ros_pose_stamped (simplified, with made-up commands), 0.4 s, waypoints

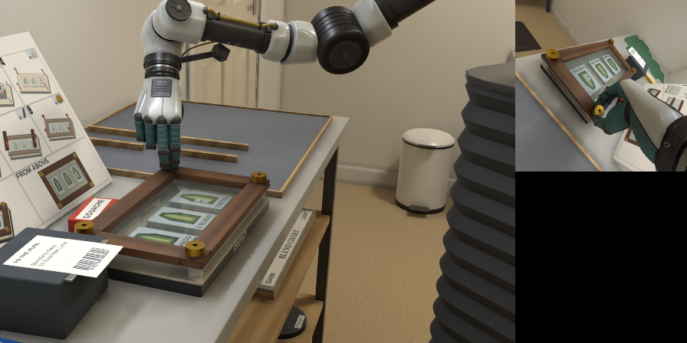R 534 -412 71, -1 0 -100, 51 86 -1, 17, tips 15 32 123, 23 63 125, 6 64 125, -10 40 64, -22 40 58. Base. Camera 988 506 434, -53 -77 -35, -83 56 3
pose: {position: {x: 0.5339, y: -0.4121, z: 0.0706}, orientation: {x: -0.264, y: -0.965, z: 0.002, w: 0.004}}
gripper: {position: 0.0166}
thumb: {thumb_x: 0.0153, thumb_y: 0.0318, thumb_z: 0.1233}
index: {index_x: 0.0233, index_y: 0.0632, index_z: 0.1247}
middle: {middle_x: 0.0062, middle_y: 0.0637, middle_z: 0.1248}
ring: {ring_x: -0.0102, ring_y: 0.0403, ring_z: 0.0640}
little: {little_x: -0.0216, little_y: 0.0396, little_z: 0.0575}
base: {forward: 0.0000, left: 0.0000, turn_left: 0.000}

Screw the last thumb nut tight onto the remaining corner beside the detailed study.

pose: {position: {x: 0.5322, y: -0.4110, z: 0.0706}, orientation: {x: -0.594, y: -0.805, z: 0.003, w: 0.003}}
gripper: {position: 0.0016}
thumb: {thumb_x: 0.0174, thumb_y: 0.0521, thumb_z: 0.1164}
index: {index_x: 0.0219, index_y: 0.0530, index_z: 0.1217}
middle: {middle_x: 0.0059, middle_y: 0.0513, middle_z: 0.1208}
ring: {ring_x: -0.0103, ring_y: 0.0403, ring_z: 0.0610}
little: {little_x: -0.0210, little_y: 0.0396, little_z: 0.0541}
base: {forward: 0.0000, left: -0.0003, turn_left: 0.000}
